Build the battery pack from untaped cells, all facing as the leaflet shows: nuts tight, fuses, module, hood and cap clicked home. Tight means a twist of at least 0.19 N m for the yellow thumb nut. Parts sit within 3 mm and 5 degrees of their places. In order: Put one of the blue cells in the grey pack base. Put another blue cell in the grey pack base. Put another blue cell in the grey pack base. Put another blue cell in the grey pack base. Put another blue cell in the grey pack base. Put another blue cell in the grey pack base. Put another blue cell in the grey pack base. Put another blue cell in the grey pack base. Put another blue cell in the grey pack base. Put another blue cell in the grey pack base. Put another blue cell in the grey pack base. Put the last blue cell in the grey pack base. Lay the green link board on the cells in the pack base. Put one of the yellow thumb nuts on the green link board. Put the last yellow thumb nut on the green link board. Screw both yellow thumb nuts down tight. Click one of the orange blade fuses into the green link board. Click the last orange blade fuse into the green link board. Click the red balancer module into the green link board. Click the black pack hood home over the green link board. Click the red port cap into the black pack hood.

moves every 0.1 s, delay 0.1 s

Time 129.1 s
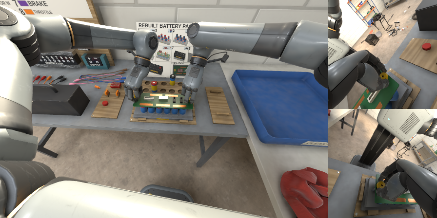C551 R529597343501600500446500416017t516530623i525563624m506563624r487540562e582526297 L467597348500600499554500584017t517471624i525437624m506438624r487460564e421525314 E509552

R500498498501552500500r500500497 L501499499501552500500r500500497e504483495
R500498498501552500500 L500499499501552500500t501482494r500500497
R500499498501553500500r500501498 L500499498501552499500
R500499498501552500500e516468467 L500499498500552499500r500499497e486484487
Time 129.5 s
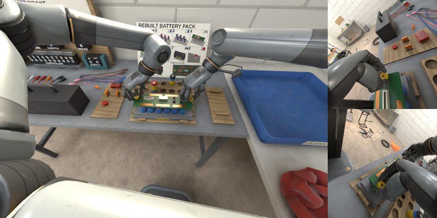C551 R529597343501600500402501480017t516530623i525563624m506564624r487540558e599524285 L467597348500600500598500520017t517471624i525437624m506438625r487460560e423519313 E509552

R499499499501550500500e500456472 L500499498500550500500
R499499499501544500500r500501499 L500499498501544500500
R498500498501536501500e469447485 L499499498501536499500r500499499
R497500498501531500500 L499499498500532499500
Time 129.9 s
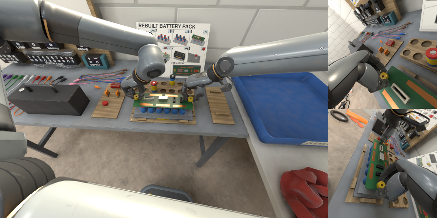C551 R528597343500600499415500553017t516530623i525563624m506563624r487542557e596502273 L467597348499600500585501447017t517471623i525437624m506438625r487459557e413513306 E509552

R499499498501522499500 L499499498500522499500
R500499499501509499500 L499499498500509499500
R501499499
R501499499
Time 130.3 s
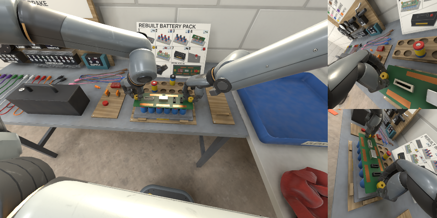C551 R529597343500600499428500569017t516530623i525563624m506563624r487542557e582489271 L468597348499600500573500431017t518471623i525437624m506439624r487458557e410512303 E509552

Rt503515495i499493498m500493497r500501500 Lt500484495m500507497r500499500
Rt501507498i500497499m500497499 Lt500493498i500504499m500503499
R500499499500499500500t500499500i500500499m500501500r500499500 L499499499500499499500t500501500i500499500m500500499r500501500
R498500498500490500500i500501500r500499500 L499499498500490499500m500499500r500501500
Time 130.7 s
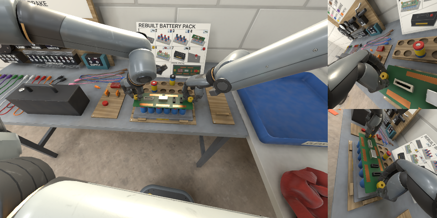C551 R528597343500600499427500568019t516529623i525564624m506564624r486542557e582489271 L467597347499600500573500432019t518473623i525436624m506438625r486458557e410512303 E509552

R499500498500478500500t500498500i500501500m500501500e560550505 L500499498500478500500t500501500i500498500m500498500
R503499501500472501500t500499500i500503501m500502500 L501500500500472500500t500501500i500498500m500497501
R505499502500469501500t500498500i500504500m500503500 L501500501500469500500t500503500i500497500m500496500e519503512
R502500501500461500500e516544516 L500500500500461500500i500497500
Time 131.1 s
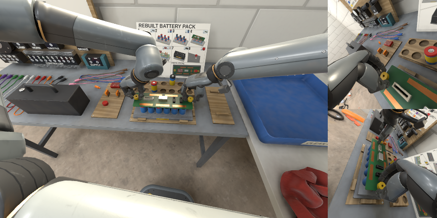C551 R528597343500600500406500535024t516526623i525567625m506567625r487542557e602511274 L467596347500600500594500465024t518475624i525433625m506435625r487458557e416513307 E509552

R499500500499453500500 L499500500500454500500t500501500m500497500
R499500500499449501500e488533531 L499501501499450501500m500496500r500501505
R500500501499447501500r500500501 L500501501499448501500t499500500m500497500
R499500501499447501500m500501500r500499504e469519533 L500501500500448500500r500501506
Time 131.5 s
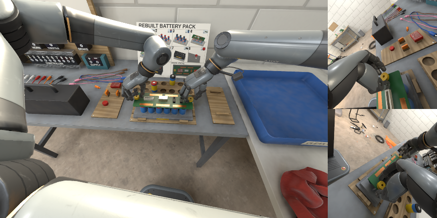C551 R529597343500600501404501472027t516525623i525568624m506568625r487542557e602523283 L467596347500600500596500529028t518476624i526431625m506431625r487459559e422517312 E509552

R498501500499447500500t501499500i500501500r500499505 L499500500500448500500r500500505
R498500500499447499500e461513528 L498500500500448500500r500500504
R498500500500447499500r500500503 L499500500500448500500r500500503
R497501501500447499500r500500503e461502518 L500500500500448500500e481507494
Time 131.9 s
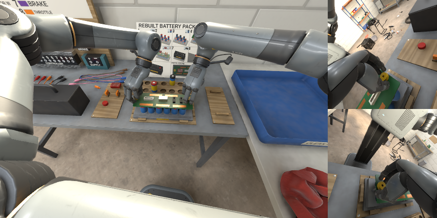C551 R530597343499600500454500411028t516524623i526569624m506569625r487541562e588531296 L467597347500600500545500589029t517476624i526431625m506430625r487460566e421524315 E509552

R498501501500447499500r500500504e464498514 L499500500500448500500
R497499500500447499500 L499500499500448500500
R497500500500447499500e475489505 L499501499500447500500
R497500500501447499500r500500501e482483501 L500500499501447500500
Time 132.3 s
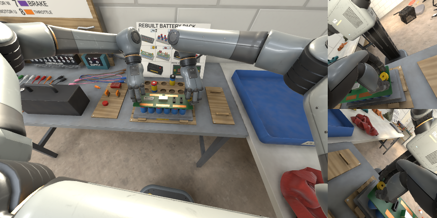C551 R529597344499600499542500409028t517524623i526569624m506569625r487541566e572530302 L467597347499600499458500591029t517476624i526431625m506430625r487460567e408527308 E509552

R498499499501451499500 L499500499501452500500
R499500499501469499500e498494499 L500499499500470499500
R500500500501489499500 L501499499501489499500
R500501501 L501500500
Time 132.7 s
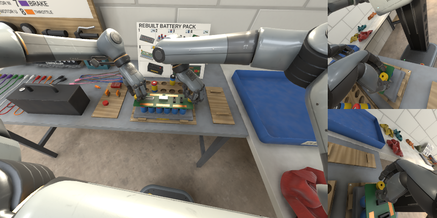C551 R529597344500600500579500438028t517524623i526569624m506569625r487541566e571527302 L467596347500600500421500562029t517476624i526431625m506430625r487460567e399526301 E509552

hold
hold
hold
hold
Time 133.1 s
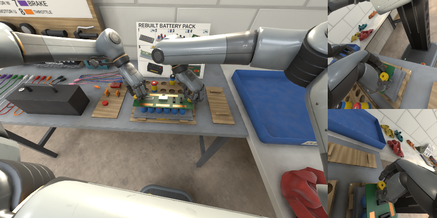C551 R528597344500600500579500438028t517524623i526569624m506569625r487541566e570527302 L467596347500600500421500562029t517476624i526431625m506430625r487460567e398526301 E509552

R501500500 L501500500
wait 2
L500500500
hold
Rt500504500i500497500m500495500 Lt500495500i500505500m500505500
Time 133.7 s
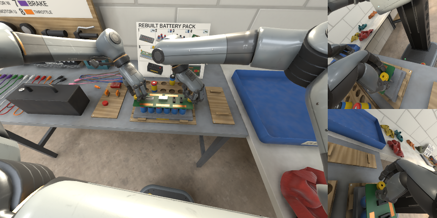C551 R529597344500600500578500438028t517524623i526569624m506569625r487541566e570527302 L467597347500600500421500562029t517476624i526431625m506430625r487460567e398526301 E509552

R499499500500501500500 L500500500500501500500
R499499500500502500500t500504500i500497500m500495500 L499500500500502500500t500495500i500505500m500505500
R500500500500504500500t500503501i500497501m500500499 L500500500500504500500t500501500i499505500m500505500
R500500500500516500500t500503500i500496500m500500499 L500500500500516500500t500501500i500501500m500505500
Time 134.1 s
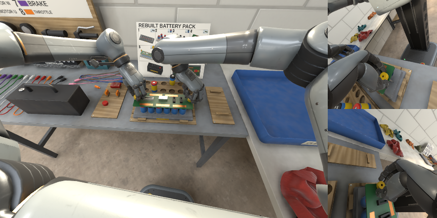C551 R528597344500600500576500435021t517529624i525566625m506566625r487541566e570527302 L467597347500600500424500565020t517473624i525436625m506436625r487460567e399527301 E509552

R501500500500535500500t500504500i500495500e500504501 L500500500500535500500m500505500e524500520
R502501500500547500500t501504499i500498499m500497500 L500501501500548500500t501492499i500505499m500502499r500500499
R502501500500551500500t502511497i500495498m500494499r500500498e511503498 L500500501500551500500t501488497i499507498m500504497r500500497
R501500499500551500500t503517494i499492497m500491497r500500497 L499500500500551500500t501487497i499509498m500505497
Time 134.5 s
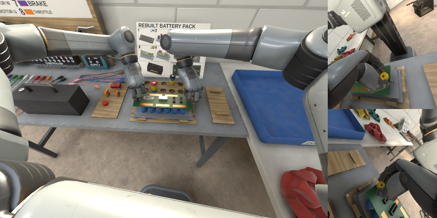C551 R529597344500600500532500405019t516530624i525565625m506565624r487541566e571529302 L467597347501600500468500595019t517472624i525436625m506438625r487460566e407527308 E509552

R501500499500552500500t503518494i499491497r500500497e525497491 L499500500500552500500t501486496i499510497m500506497r500500497
R501500499500552501500m500491497r500500497 L500500500500552501500t501485496i499510497m500507497r500500497
R501500498500552501500r500500497 L500500500501552500500t502483495i499511496r500500497e521487505
R501499498500551500500i499491498m500492497r500500497e541497477 L500499500501551500500t502482495m500508497r500500497
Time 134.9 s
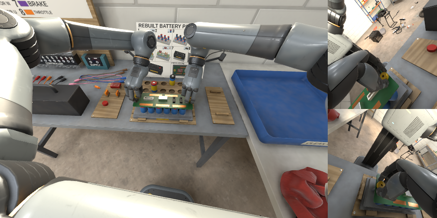C551 R529597344500600500454500411017t517531623i525564624m506564624r487541562e581528298 L467597347500600500546500589017t516471623i525436625m506438624r487460562e419526314 E509552

R501499498500551500500r500500497 L500499500501551500500r500500497
R500500499501552500500 L500499500500551500500
R500500499501552500500r500501497 L500499500500551500500t503482495m500507497r500499498
R500500498501550500500 L500499500500550500500e491484489
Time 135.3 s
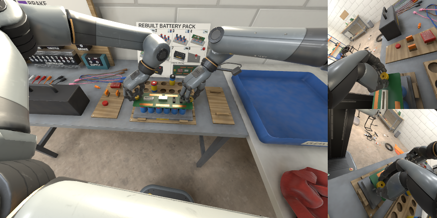C551 R529597343501600499402501480017t517531623i525564625m506564624r487541558e601523284 L467597348500600500598500520017t516471624i525437625m506439624r487459558e422518313 E509552

R499500499501548500500e512469470 L500499500500548499500
R499500499501545500500r500501499e499460475 L500499500500545499500r500499499
R499500499501537500500 L500499500500537500500
R498501499501531500500e468450489 L500500500501531500500
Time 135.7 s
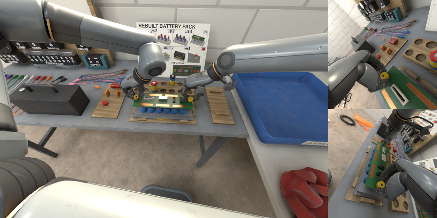C551 R529597343500600499411501545017t517531623i525564625m506564624r486542556e601508274 L467597348500600500589500455017t517471624i525436625m506439624r487458557e415513307 E509552

R497501499501529500500 L500499500500529500500
R499500499501519499500 L500499500500519499500
R501500500501507499500
R501500500 Lt501487496i499510497m500504498r500499499
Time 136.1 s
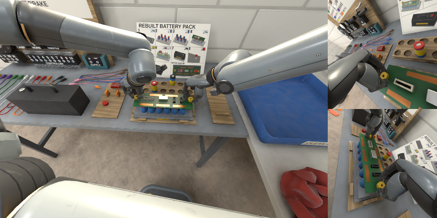C551 R529597343500600500427500569017t516530623i525563624m506563624r486543556e585491272 L468597347500600500572500431017t517471624i525436625m506439624r487458557e410513303 E509552

hold
Rt502513496i500494498m500495498 L501499500500500500500t501490497i499508498m500503499
R500500499t501506499i500498499m500498499 Lt501496499i500503499m500502499
R500500499500498500500t500499500i500501500m500501500 L500499500500498500500t501500500i500499500m500501500r500501501
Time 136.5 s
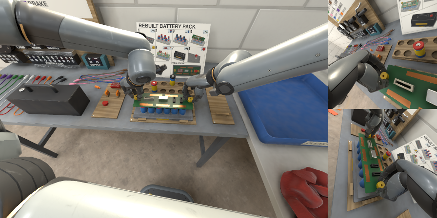C551 R529597343500600500427500569017t516530623i525563624m506564624r486543556e582489271 L467597347500600500572500431018t517471624i525436625m506438624r486457556e409513303 E509552

R498501498499490500500t500499500m500501500 L500499500500490500500t500501500i500499500m500499500
R499501499500480500500t500499500i500501500m500501500 L501500500500480500500t500501500i500498500m500498500
R505500502500476500500t500499500i500503500m500502500 L502500500500475501500t500501500i500498500m500497500
R505499502500475500500t500497500i500504500m500504500 L500500500499474501500t500504500i500496500m500495500
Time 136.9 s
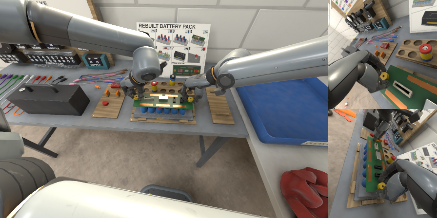C551 R528597343500600500415500553022t516527624i525565624m506566624r486543556e597502273 L467596348500600501585500448022t517473624i525434625m506436625r487458557e412513305 E509552

R501499500500468500500i500503500e513537513 L498501500499468500500t500503500m500495500r500501504
R499499500499458501500 L498501500500459500500r500501505e519507513
R500500500499452501500i500501500m500499500r500500501 L500501500500453500500r500501505
R501501501499449501500m500499500r500499505e481527532 L501500501499450501500r500501505
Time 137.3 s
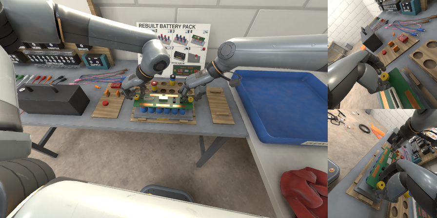C551 R529597343501600501400501501028t516524624i526569625m506569624r486543556e605520278 L467596348500600501600500500029t517476624i526430625m506430625r487459561e420516311 E509552

R499501501499447500500m500500501r500497506 L500500501499448501500r500501505
R497500501499446500500m500500499r500499505e464518534 L498501500500447500500
R498500501499447500500m500500499r500500503 L498501500500448500500
R498500501500448499500r500500502e461510525 L499500500500449500500e489511499
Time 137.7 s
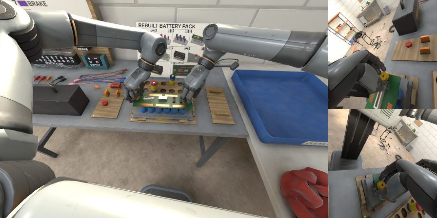C551 R529597343499600500430499428028t516524624i526570625m506569624r487541563e594530291 L467597347500600500569500572030t517476624i526430625m506430625r487460566e423522314 E509552

R499501501500448499500t501500500m500500501r500500503e460501520 L500500500500448500500
R498500500500447499500 L499500499500447500500
R497500500501447498500r500500502e469498511 L498500499500448500500
R497500501501447498500e472489506 L499500499500448500500
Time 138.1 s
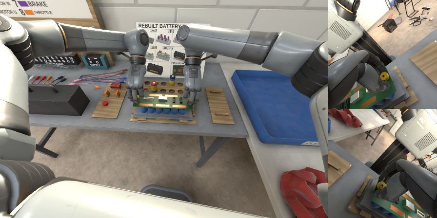C551 R529597344499600500512500401029t517524624i526570625m506569625r487541566e576533301 L467597347499600500487500599030t517476624i526430625m506430625r487460567e413527312 E509552

R498499501501447499500e479485503 L500500499500447500500
R498499500501447499500e488484499 L499500499501447500500
R498499499501459499500e492482497 L500500499501460499500
R499500499501480499500 L500499499501480499500
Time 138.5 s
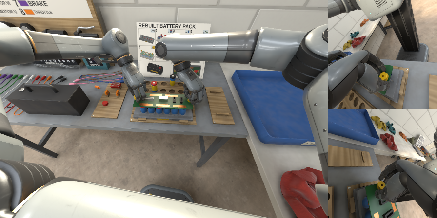C551 R528597344499600499576500435029t517524624i526570625m506569625r487540566e570526302 L467597348499600500424500565030t517476624i526430625m506430625r487460567e400527302 E509552

hold
hold
hold
hold
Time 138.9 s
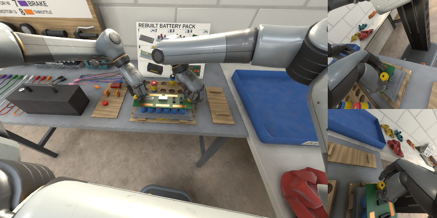C551 R528597344500600500578500438029t517524624i526570625m506569625r487540566e569525301 L467597347499600500421500562030t517476624i526430625m506430625r487460567e398526300 E509552

Rt500503500i500497500m500497500 L499500499500501499500t500496500i500504500m500503500
R500500500500501500500t500505500i500495500m500494500 L500500499500502500500t500494500i499506500m500505500
R500500500500503500500t500505500i500495500 L500500500500503500500i499506500m500505500
R500500500500508500500t500504500i500495500 L500500500500508500500t500498500i499507500m500505500
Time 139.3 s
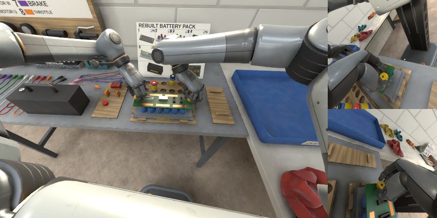C551 R528597344500600500577500436021t517528624i525566625m506565625r487540566e569525301 L467597347500600500423500564021t517473624i525435625m506435625r487460567e399527301 E509552

R500500500500525500500t500504500i500499500m500500499e498502501 L500500500500525500500t500500499i500502500m500505500
R501500500500542500500t500504499i500498499m500496498 L500501500500542500500t500496499i500504499m500501499
R501501500500550500500t501510497i500494498m500493498r500500498e507503499 L501501501500550500500t501488497i500506498m500503498r500500498
R502500499500551500500t502516494i499490497m500490496r500500497 L501500501500552500500t501482495i499509497m500506497r500500497e534496520
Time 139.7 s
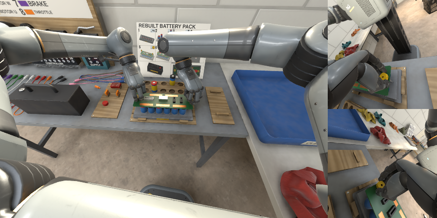C551 R529597344500600500541500409019t517530624i525565625m506565624r487540566e569527302 L467597347500600500459500591019t517472624i525437625m506437625r487460567e405528307 E509552

R502499499500552500500t502517494r500500497 L500500500501552500500t501481494i499510496m500507497r500500497
R502500499500552500500m500491497r500500497e528498490 L501500500501552500500m500507497r500500497
R501499499500552501500t502517495r500500497 L501499500500553501500r500500497
R501499498500552501500r500500497e545505480 L501499499500553501500r500500497
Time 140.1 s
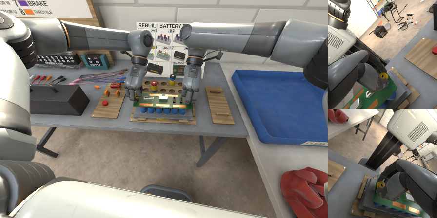C551 R529597343500600500455500411017t517530623i525564624m506563625r487541562e582526297 L467597348501600500545500589017t517470623i525438625m506437624r487460562e420525314 E509552

R501499498500552500500r500500497 L501499499501552500500r500500497
R501499498500552500500 L501499499501552500500
R500499498501552500500t503517495r500501497e533483468 L500499498501552500500r500499498e500482493
R500499498501551500500 L500499498501552500500
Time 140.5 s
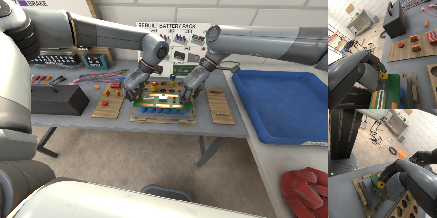C551 R529597343501600499408500461017t516530623i525564624m506563625r487541559e596525289 L467597348500600500592500540017t517470623i525437625m506437624r487460559e422521314 E509552

R500499498501552500500e516468467 L500499498500553500500
R500500498501551500500r500501499 L500499498500551500500r500499498
R499500498501544499500e486452478 L499499498500545499500
R497500498501536499500 L499499498500538499500
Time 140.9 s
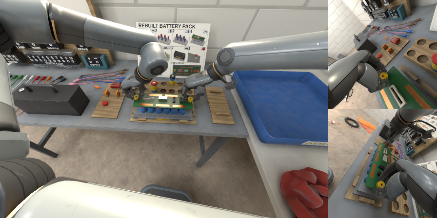C551 R528597343500600499410501543017t517531623i525564624m506563625r486542557e600507274 L467597348500600500591500458017t517470623i525437625m506437624r487458557e415514307 E509552

R497501498501532500500 L499499499501533499500
R499500498501520500500 L499499499501520499500
R500499498501507499500
L500499499500501500500
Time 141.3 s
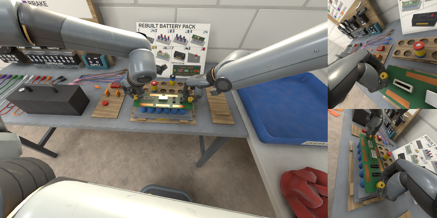C551 R529597343499600499427500569017t516530623i525563624m506563625r486542556e584491272 L468597348500600500573500432017t518470623i525437625m506438624r487458556e410513303 E509552

R500500499
L499499499t500488497i499508498m500504499r500499500
hold
R500500499t501510497i500496499m500496498 Lt500493498i500505499m500503499
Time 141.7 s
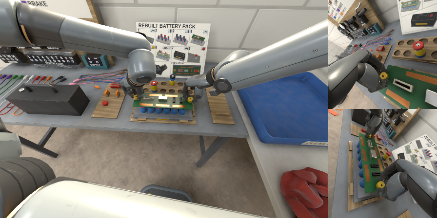C551 R528597343500600500427500568017t517530623i525563624m506563625r486542556e581489271 L467597347500600500573500432017t517471623i525437625m506437624r486457556e409513303 E509552

Rt500501500i500499500m500499500 Lt500499500i500501500m500501500r500501500
R498501498500494500500t500499500i500501500m500501500 L499499499500494500500t500501500i500499500m500499500
R498501498500482500500t500498500i500501500m500501500e554543505 L499499499500482500500t500501500i500499500m500498500e513498508
R502500500500474500500t501499500i500503500m500502500 L500500499500473500500t500501499i500498499m500497499
R506499502500471500500t501499500i500503500m500502500e541554507 L501500500500471501500t500501499i500498499m500497499
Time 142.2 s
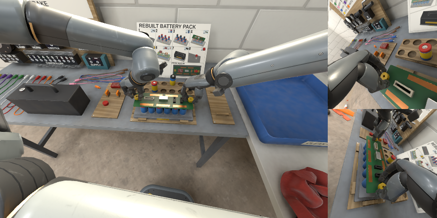C551 R528598342501600500413500550022t517526624i525565624m506565625r486542556e598504273 L467597347500600500587500451022t518474624i525435625m506435624r487458556e413513306 E509552

R503499502500463500500t500497500i500503500m500504500e521547514 L500500500499464500500t500502500i500497500m500497500
R500499501499455501500i500502500m500503499 L499500501500455500500i500497500
R500499501499450501500r500500501e492535529 L499501501500450501500r500501503
R500500501499447501500i500501500r500499505 L500501501499449501500m500498500r500501505e514511511
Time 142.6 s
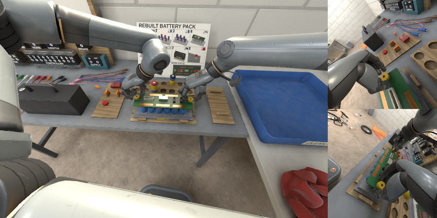C551 R529597343501600500400501497028t517524624i525568625m506569625r486542556e604519279 L467596348500600501600500504027t517475623i525431625m506432624r487458556e420516311 E509552

R499500501499447501500r500499505 L500501500499449500500t499500500r500502506e510505506
R498500501499447500500i500501500r500499505 L499500500500448500500r500501506
R498500501500447499500r500499505e462514529 L499500500500448500500m500499501r500500505
R498500501500447499500r500499504 L498501500500448500500
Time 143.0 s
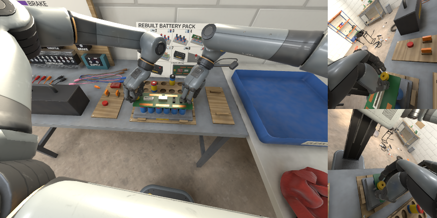C551 R529597343499600501440500420029t517524624i526569625m506570624r487541563e589531295 L467597347500600500559500580029t517476623i526431624m506430624r487460565e423522315 E509552

R498500501500447499500r500500503e460503520 L498501500500448500500
R498500500500447499500r500500502e462499515 L499500500500447500500r500500501e475506491
R497499500500447499500 L499500499500447500500
R497499500500447499500t500501500e474491506 L500500499501448500500
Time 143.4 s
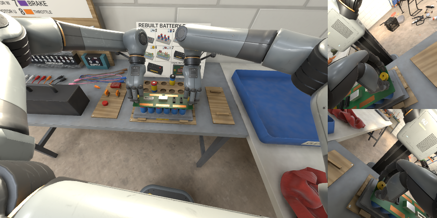C551 R529597344499600500506500400029t517524624i526570625m506570624r487540567e578532300 L467597347499600500493500600029t517476623i526431624m506430625r487460566e416525312 E509552

R498500500500447499500e479483502 L500500499501447500500
R498499500501448499500 L499500499500448499500
R498499500501463499500 L499500499500464499500
R499499500501484499500 L500500499501485499500
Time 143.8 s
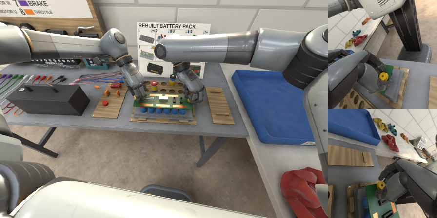C551 R529597344499600499574500432029t517524624i526570625m506570624r487540567e571528302 L467597348499600499426500567029t517476623i526431624m506430625r487460567e402525304 E509552

hold
R500501501
hold
L500500499500500500500
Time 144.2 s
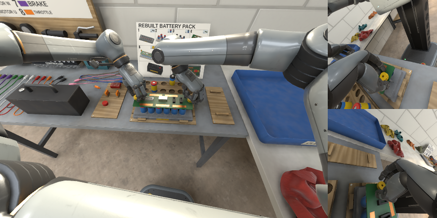C551 R528597344500600500579500438029t517524624i526570625m506570624r487540567e570528302 L467597347500600500422500562029t517476623i526431624m506430625r487460567e399525301 E509552

Rt500504500i500496500m500497500 Lt500496500i500503500m500504500
R500500499500501500500t500505500i500495500m500496500 L500499500500501500500t500495500i500504500m500505500
R500500499500502500500t500505500i500495500m500496500 L500499500500502500500i500504500m500506500
R500500500500503500500t500505500m500496500 L500500500500503500500t500501500i500504500m500506500
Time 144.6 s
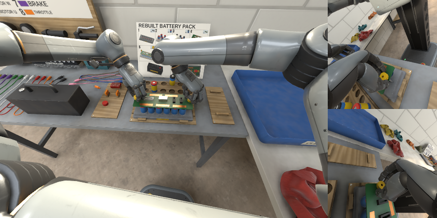C551 R528597344500600500578500437022t517528624i525566625m506567624r487540567e570528302 L467597347500600500422500563022t517473624i525434624m506434625r487460567e399525301 E509552

R500500500500510500500t500505500i500501500m500500501e498499500 L500500500500511500500i500504500m500506500
R500501500500529500500t501504499i500497499m500498499 L500500500500529500500i500505500m500501499
R501501500500546500500t501511496i499493498m500495497r500500497e503504500 L500501501500546500500t501495499i500502499m500503498
R502501500500552500500t502517494i499489497m500492496 L500501501500552500500t501488497i500504498m500506497r500500498
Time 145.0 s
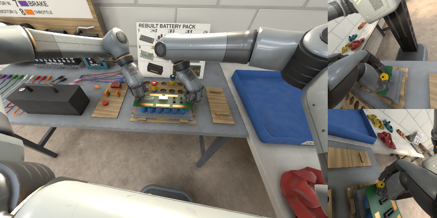C551 R528597344500600500546500411018t517531624i525566625m506565624r487540566e571529302 L467597347500600500455500589020t517473623i525437625m506437625r487460567e407526308 E509552

R502500499500552500500t502517494r500500497e517500495 L500500501501552500500t502482495i499508497m500509496r500500497
R502500499500553501500m500492498r500500497 L500500500501553500500t501483495i499509497m500509496r500500497
R501499499500552501500m500493498r500500497e530495488 L500499500501553500500r500500497
R501499498500553500500i499490497r500500497 L500499500500553500500r500500497
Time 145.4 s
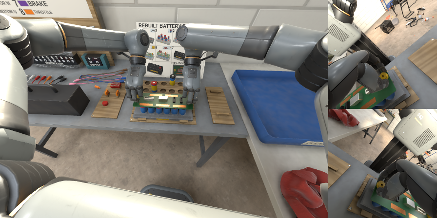C551 R529597344500600500477500403017t516531623i525565624m506564624r487540562e577529300 L467597347501600500523500597017t517471623i525437624m506438624r487460564e416526313 E509552

R501500498500552500500t503517495r500500497e541498478 L500499500500552501500r500500497e517486502
R500500498500552501500 L500499499501552500500r500500497
R500499498501553501500r500501497e537486469 L501499499501552500500
R500499498501552500500 L500499499501552500500r500499497
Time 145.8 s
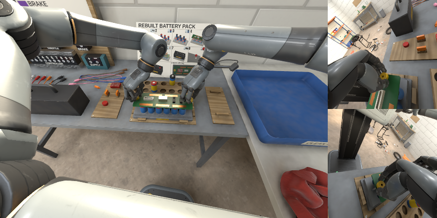C551 R529597343500600499414500449017t516531623i525565624m506564624r487541559e593527291 L467597347500600500586500551017t517471623i525437624m506438624r487460560e423521314 E509552

R499499498501546500500e521477470 L500499499500546500500
R499499498501526501500r500501499 L500499499500527500500
L500499499r500499499
R499499499500500500500
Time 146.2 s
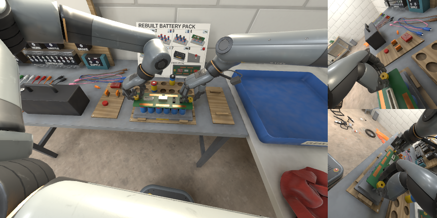C551 R529597343500600500400500500017t516531623i525564624m506564624r487542557e602519280 L467597347499600500600501499017t517471623i525437624m506439624r487459557e421516311 E509552

Lt500487497i500506499m500507498r500498499
Lt500489497m500506498
Rt503512497i499494499m500496499 Lt500493498i500504499m500504498
R499500499t501503500i500499500m500499500 L500499499t500498499i500501499m500501499r500501500
R499501499501493500500t500499500i500501500m500501500 L500499499500493500500t500501500i500500499m500500499r500501501
R500501499500476500500t500499500i500502500m500502500e491512515 L500499499500476500500t500501500i500499500m500499500
